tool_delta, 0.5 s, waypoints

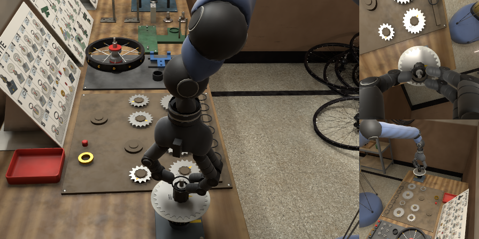R 29 595 538, 1 100 0, 96 -1 -27, 27, tips 0 -26 158, 15 23 160, -15 23 160. Base. Camera 728, 3 62 79, 100 -4 0

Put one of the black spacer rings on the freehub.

R500500504500500500496t500502499i500498499m500498499 B500500500
